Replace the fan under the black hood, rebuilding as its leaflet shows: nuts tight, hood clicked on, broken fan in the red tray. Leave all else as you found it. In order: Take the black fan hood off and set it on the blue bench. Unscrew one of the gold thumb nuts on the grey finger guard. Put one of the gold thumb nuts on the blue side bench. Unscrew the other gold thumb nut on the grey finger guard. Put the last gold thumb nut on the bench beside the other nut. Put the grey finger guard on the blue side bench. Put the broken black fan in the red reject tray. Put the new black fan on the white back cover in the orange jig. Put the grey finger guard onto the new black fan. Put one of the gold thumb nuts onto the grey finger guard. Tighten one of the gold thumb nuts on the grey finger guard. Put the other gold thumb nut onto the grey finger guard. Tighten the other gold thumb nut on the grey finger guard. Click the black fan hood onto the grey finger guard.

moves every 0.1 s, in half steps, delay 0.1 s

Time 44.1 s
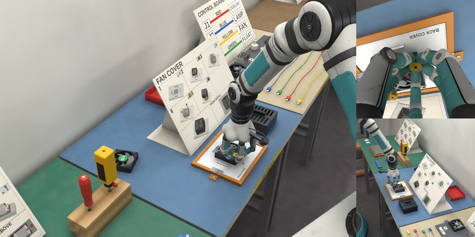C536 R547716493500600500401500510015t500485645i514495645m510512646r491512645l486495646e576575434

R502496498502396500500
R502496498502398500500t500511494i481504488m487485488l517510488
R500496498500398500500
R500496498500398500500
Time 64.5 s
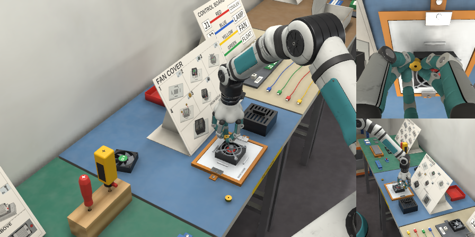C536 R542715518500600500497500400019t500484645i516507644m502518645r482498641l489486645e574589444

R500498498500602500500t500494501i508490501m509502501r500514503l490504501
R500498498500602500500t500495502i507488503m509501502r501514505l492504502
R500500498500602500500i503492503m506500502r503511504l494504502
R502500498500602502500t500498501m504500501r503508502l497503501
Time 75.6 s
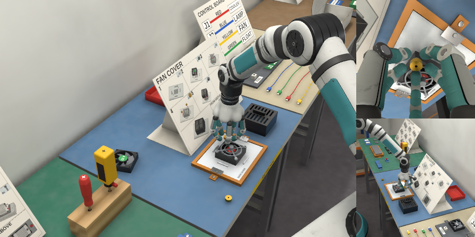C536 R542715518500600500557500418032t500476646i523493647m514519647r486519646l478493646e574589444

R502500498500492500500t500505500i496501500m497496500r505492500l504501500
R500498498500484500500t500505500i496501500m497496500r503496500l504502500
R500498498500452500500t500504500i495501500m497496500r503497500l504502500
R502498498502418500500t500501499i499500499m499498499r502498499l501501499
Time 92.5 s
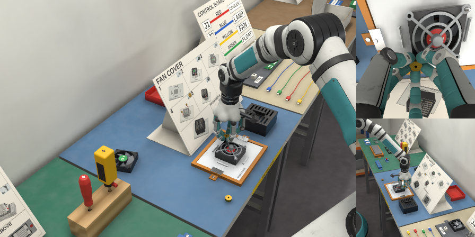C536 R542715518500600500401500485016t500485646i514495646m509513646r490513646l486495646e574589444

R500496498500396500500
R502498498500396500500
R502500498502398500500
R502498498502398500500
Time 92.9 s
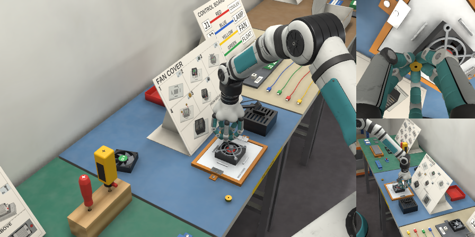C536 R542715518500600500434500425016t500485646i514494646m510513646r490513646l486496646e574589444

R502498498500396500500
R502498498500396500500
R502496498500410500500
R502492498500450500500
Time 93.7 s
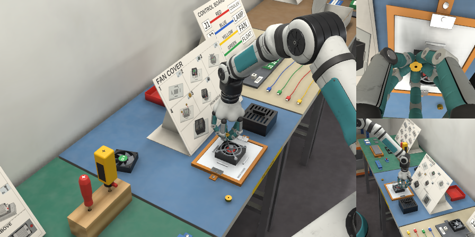C536 R542714518500600500520500402016t500485646i514494646m510513646r490513646l486496646e574588444

hold
R499484494502516502500
R498474483505530505500
R487482456514538511500i489506494l513503493
R477496429521542517500
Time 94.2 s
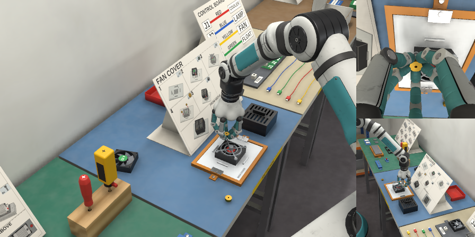C536 R541711517498600502508502400016t500485646i514494646m510513646r490513646l486496646e574585442

R469504409521538517500
R465510398515534516500
R459516388505534513500
R458518384498536510500
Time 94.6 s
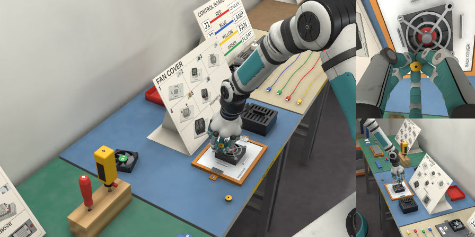C536 R534712498489598518478515404016t500485646i515495646m510513646r491513646l486495646e573573430

R461520391489534502500
R464520402482530496500
R469518417479530493500
R475518429477532491500
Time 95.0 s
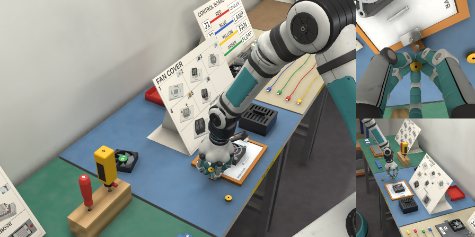C536 R525717475492599515454509412016t500485646i515495646m510513646r491513646l486495646e566570421

R479522446479538491500
R485526464483540494500
R496526481490530498500
R501522494498516500500
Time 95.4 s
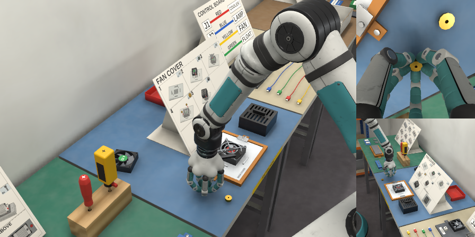C536 R520722462500600501431501427016t500485646i515495646m510513646r491513646l486495646e559574421

R502512498i488505493m493492495
hold
hold
Rt500506497i491504495m495493496r506492495l509502495
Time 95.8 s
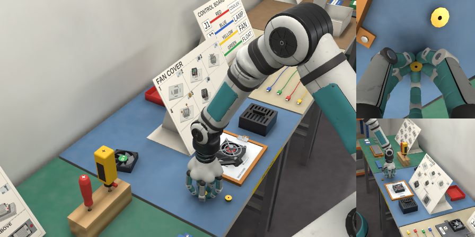C536 R520725461500600500426500433016t500485646i515495646m509513646r490513646l486495646e557576422

R502496500t500502499i497501498m498498498r502497498l503501498
Rt500499500i501500500m500500499r500501500l499500500
Rm500501500
Rt500499500i501500500m500501500r500501500
Rt500499500m501501500l499500500
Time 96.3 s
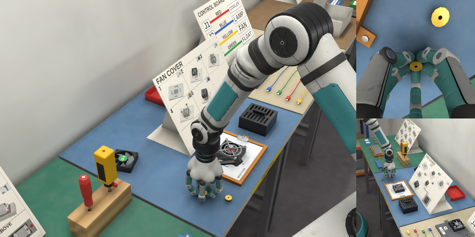C536 R519725461500600500426500432019t500483646i516494647m510514646r490515647l484495646e557576422

Rt500497500i503499500m502502500r498502500l497499500
Rt500494500i506498500m504505500r496504500l493498500
Rl494498500
Rt500496500r498503500
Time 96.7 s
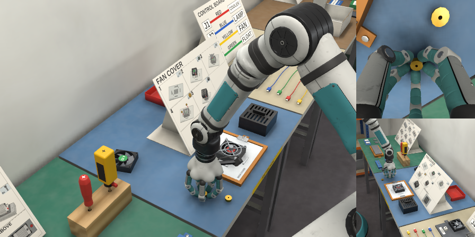C536 R519725461500600500426500432025t500480646i519494647m512517646r488516647l482494646e557576422

Rl498499501
R504498501i501500500
hold
hold
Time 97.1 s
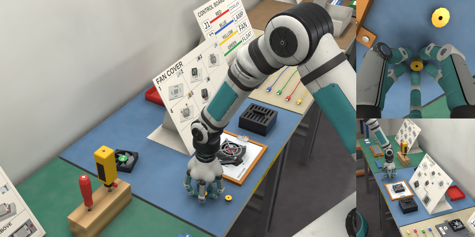C536 R520725461500600500426500432032t500476646i523493647m514520646r486519647l477493647e558576422

hold
R502480498500504500500
R504464501500512502500
R511464515505544507500
R522472531511576513500
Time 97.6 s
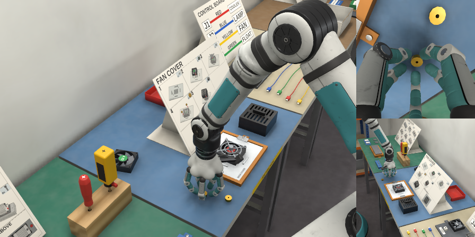C536 R520720462499600501421500439032t500476646i523493647m514520646r486519647l477493647e561572420

R535474553516586520500
R547474574517584524500
R555476592510578521500
R557478601500572516500
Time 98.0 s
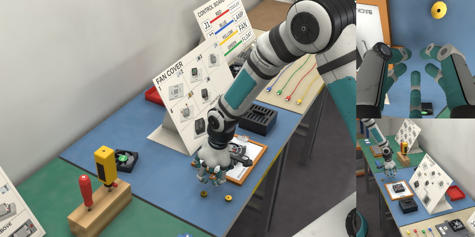C536 R526715473490598514401491491032t500476646i523493647m515520646r486519647l477493647e568568420

R556480600492568508500
R551484591483566502500
R544488577476568497500
R535494563475570492500
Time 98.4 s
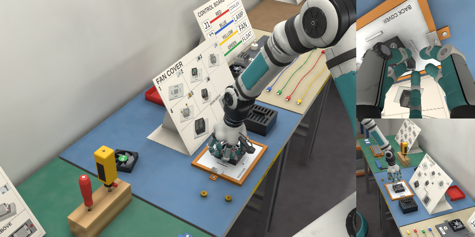C536 R540711497492599512414487550032t500476646i523493647m515520646r486519647l477493647e575573431

R525502544481574492500
R516510528487574493500
R510520512493546496500
R503526503498516500500
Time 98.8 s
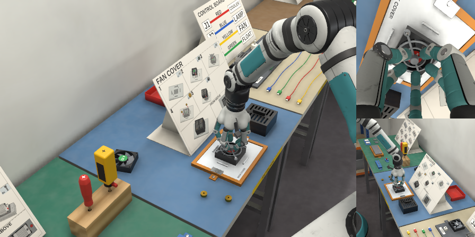C536 R545713506500600500452500588032t500476646i523493647m515520646r486519647l477493647e575580438

R502516498
R500504498
Rl499500500
hold
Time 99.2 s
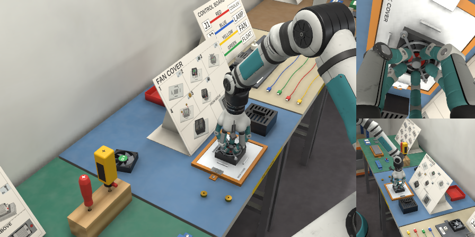C536 R545716506500600500455500589032t500476646i523493647m515520646r486519647l478493646e575582439

Rt500501500i498501500m500499500r501498500l501500500
Rt500504500i495502500m498497500r503496500l505502500
R500500500t500507501i492503500m495494501r505493500l508503501
Rt500510501i490503500m494492501r506491500l510503501
Rt500505500i494502500m494492500r503495500l504501500
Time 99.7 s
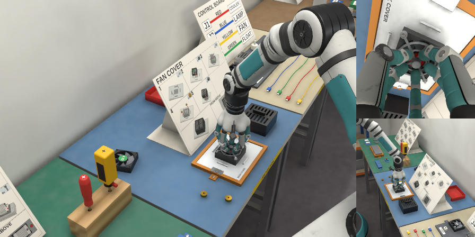C536 R545716506500600500454500589025t500480646i519494647m513518647r488516647l482494646e575582439

Rt500505499i495501499m497495499r503496499l504501500
Rt500504498i495501497m497496497r503497498l504501498
R498502498t500510495i487504493m493490493r508490493l511504494
R498500498t500515491i480506487m488484487r512484488l518506488
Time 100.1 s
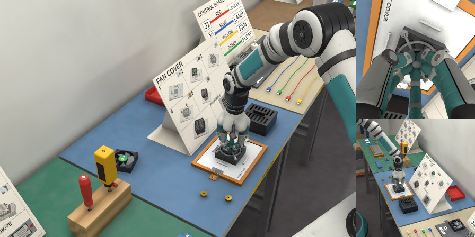C536 R545716506500600500454500589013t500485647i514496647m509512647r492510647l489496646e575582439

R498486498t500516490i478507485m487482486r513483486l519506487
R495470495503498503500
R474464480518494512500l517507487
R451468464532488521500t500512493i480507487m489484488r511486488l516506489
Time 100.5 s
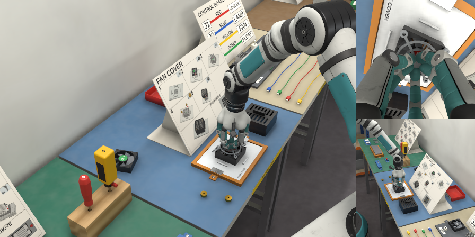C536 R542711504496600506452493588009t500487646i514495647m508511646r493509646l490496645e575577435

R431476450536488522500m488484488r512485488l517507489
R417488441533490520500t500513493i478508486m487483487r512485487l518507488
R406496436520490511500
R401500437504490501500
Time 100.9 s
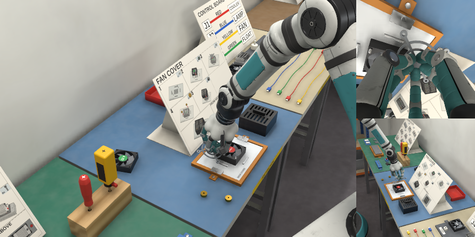C536 R526708494483595526448469580009t500488646i514495647m508511646r493509646l490496645e573570426

R406510442486488489500
R417520451474488480500
R433532461468488477500
R451542471470488479500
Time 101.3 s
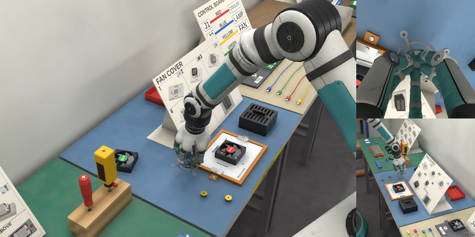C536 R506712483492599514439484578009t500488646i514495647m508512646r493509646l490496645e561574422

R473546484480490487500
R489544493491492496500
R498536498496496499500
R502526498
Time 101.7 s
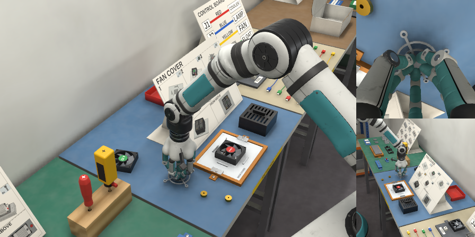C536 R501723479500600500433500574009t500488646i514495647m508512646r493509646l490496645e551588428

R502512498
Ri478509485r513484487l518507487
hold
hold
Rt500506497i488504494m493490494r507492494l510504494
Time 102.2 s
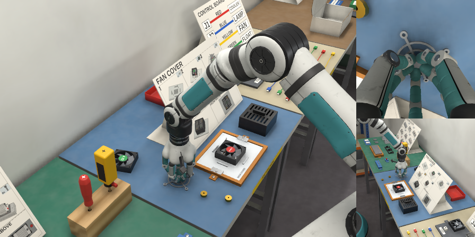C536 R501725479500600500433500574011t500487646i514496647m509512647r492510646l489497646e551589428

R502498500t500499500i499500500m500499500r500499500l501500500
Ri501500500m500501500r499500500l499500500
Rr500500499
Rt500500499i500500499m500501499r500501499l499500499
Rt500499499i501500499r500501499
Rt500495500i504499499m503504499r497504500l495498500
Rt500489500i508497499m506507499r494508500l489496500
Rt500487501m505506500l489496501
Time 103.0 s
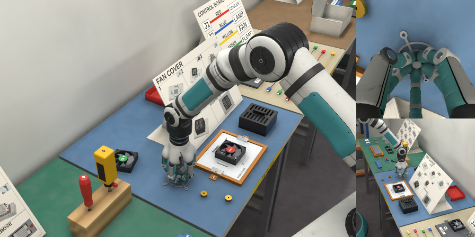C536 R501725479500600500433500574022t500482645i519494646m512517646r489515646l484495645e551589428

Rt500491501i502499500m501501500r498503500l496499501
R502484500500502500500t500498501i502499501m501501501r498502501l497499501
R504466501500506500500t500498500i504499500m502503500r497504500l494498501
R512450503505522505500t500495500i508498500m505506500r495507500l491497500
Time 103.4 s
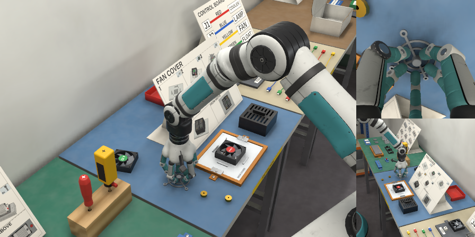C536 R501721479500600500435500576034t500473646i523492646m514520646r485519646l477493646e552586428

R525442510512544511500t500491500i510497500m506508500r494509500l490497500
R537448518518554518500t500490500i511496500m507509500r493510500l489497500
R550462525521550523500t500489500i511496500m507510500r493510500l489496500
R559474531521546525500t500489500i511496500m507510500r493510500l489496500
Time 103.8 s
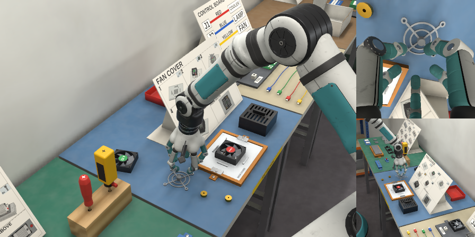C536 R506712483491599512462485591056t500463646i534489646m521528646r479529646l466489646e558577424

R566482537519542525500t500489500i511496500m507510500r493509500l489496500
R572490543512538521500t500489500i511496500m507510500r493509500l489496500
R576494546501534515500t500489500i511497500m507509500r493509500l489496500
R577496548492532507500t500489500i511497500m507509500r493510500l489496500
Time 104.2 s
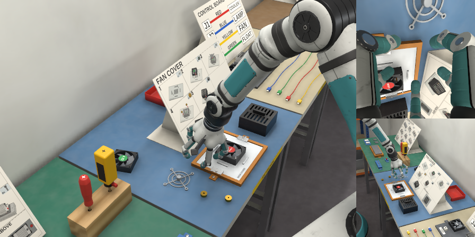C536 R521708491481594527496472596084t500449646i547484646m529540646r471540646l453485646e568569422

R575500548485532503500t500489500i512497500m507509500r493510500l489497500
R570504544478534497500t500491500i511497500m506509500r494509500l490497500
R563506541472536490500t500494500l493498500
R553512536469540485500
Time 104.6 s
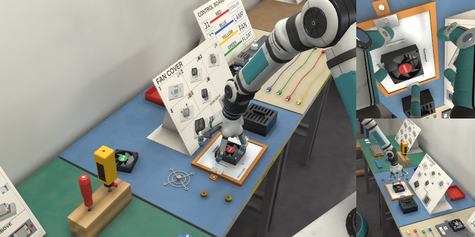C536 R536709501487597518521485597110t500436646i560481647m537551646r463551646l440481647e575571429

R548520533469548483500i501499500
R534528522478544487500
R516534510491530494500
R506532501497516497500
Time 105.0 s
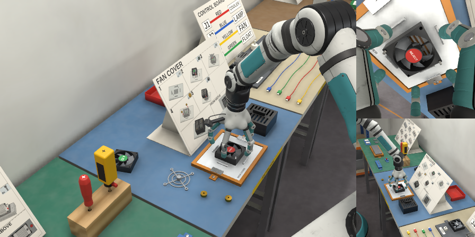C536 R546716507500600500552500586114t500435646i562480646m538553646r462553646l438480646e575582440

R502526498500506500500
R500516498
hold
hold
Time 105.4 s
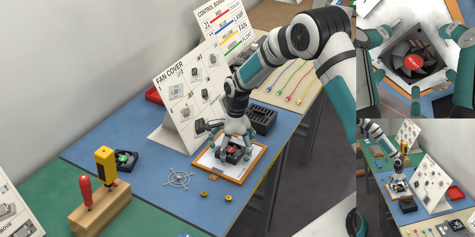C536 R546720507500600500554500584114t500435646i562480646m538553646r462553646l438480646e575584441

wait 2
Rt500503500i498501500m499498500r501498500l502501500
R498498500t500506500i494502500m497495500r504495500l506502500
Rt500509500i491503500m495492500r505492500l509503500
Rt500510500i490503500m493491500r506491500l510503500
Rt500508500i489503500m493491500r507491500l511503500
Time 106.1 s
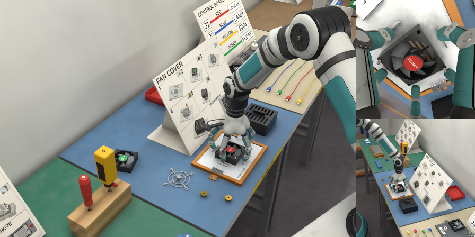C536 R545720507500600500554500584104t500440646i557481646m535549646r465549646l443482646e574584441

Rt500508500i489504500m493491500r507491500l511504500
Rt500509500i489504500m493491500r507491500l511504500
Rt500504499i496501499m498496499r502496499l504501499
Rt500512497i487504496m491487496r509487496l513504496
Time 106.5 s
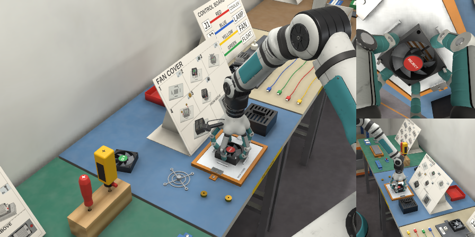C536 R545720507500600500554500584084t500448647i545486647m529540647r471540647l455485647e574584441

R502496498t500521494i476508491m484477491r516477491l525508491
R502480498t500524493i473509490m483475490r517474490l528509490
R500462498m486475491r514475491
R498440498m492476492r508475492
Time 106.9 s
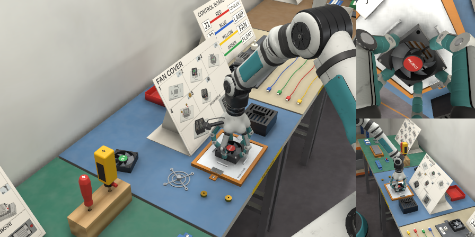C536 R545716507500600500554500584077t500449646i543486645m522539645r479539645l456486646e575582440

R492420498m494475492r505475492
R477404495r504474492l528508490
R461398491
R453394492505500503500t500523494m495474492r503473492
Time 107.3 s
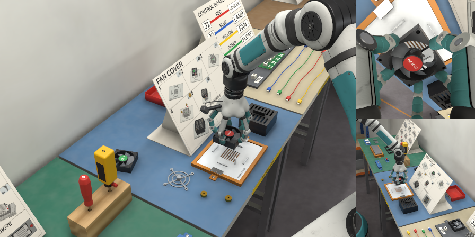C536 R540696506500600501554500584077t500449646i543486645m522538645r478538645l456485646e576573432

R453394492512500509500
R453394490514500511500m497474492r502473492
R453394490516498512500
R451396491518498512500m498473492r500472492l528509490
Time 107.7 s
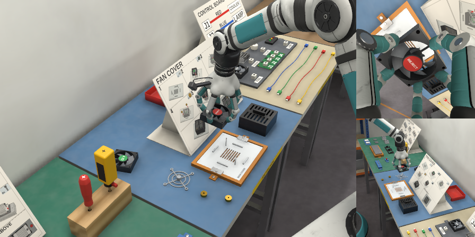C536 R529673505492599512554494584077t500449646i543486645m523538645r478538645l456485646e578563419

R451396491517500514500
R453400490515500514500m499473493r499472492
R457406490516500512500
R466422495514500509500i475510491m501473493r498472492l528510490
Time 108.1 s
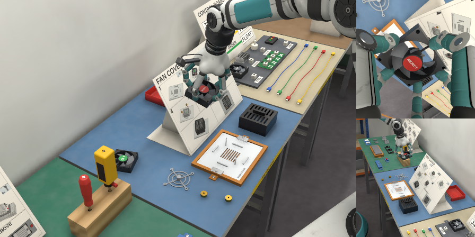C536 R519653503484596523554489583077t500448646i543485645m523538645r477538645l456485646e581557410

R474440496510500508500
R486466497m502473493r496472492
hold
Rm503472493
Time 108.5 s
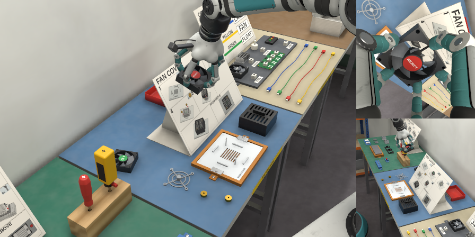C536 R513643503480594529555486582077t500448646i543485645m523537645r477537645l456485646e582555405

hold
hold
B504497500
B510492500
B517486500
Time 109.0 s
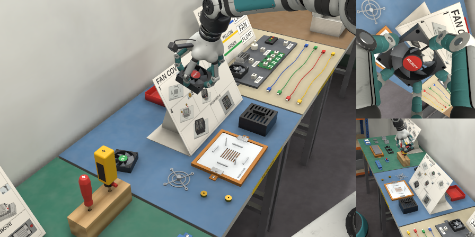C536 R513643504480594529555486582077t500448646i543485645m523537646r477537645l456485646e582555406

B524480500
B530474500
B536470501
B541466501
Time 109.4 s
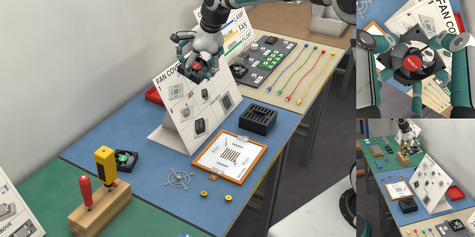C536 R515643519480594529555486582077t500448646i543485645m523537646r477537645l456485646e583555419

B544463500
R502498500 B547461500
B550459501
B551458501
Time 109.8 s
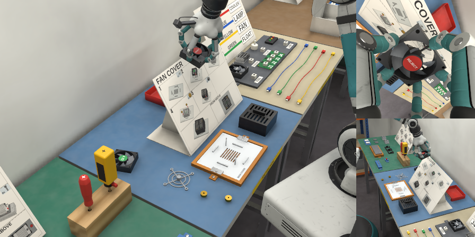C536 R517643545480594529555486582077t500448646i543485645m523537646r477537645l456485646e585555444

Ri474510491m504473493r496473493l529509490 B550458500
B549458500
B548460500
B545463500
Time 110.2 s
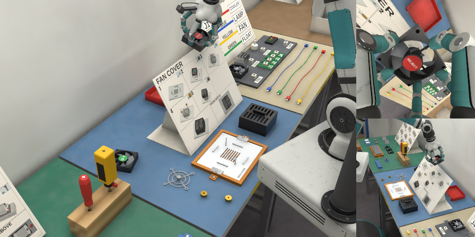C536 R519643574480594529555487583077t500448646i543485646m524537646r477537645l456484646e587555473

B541466501
B536470501
B531474500
B525479500
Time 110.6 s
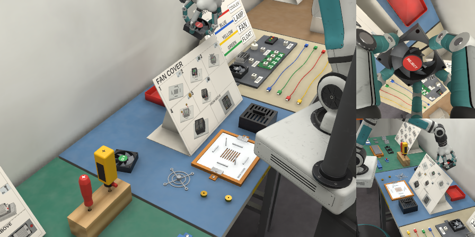C536 R520643597480594528555487583077t500448646i543485646m524537646r477537645l456484646e589554496

B518485500
B511491500
hold
hold
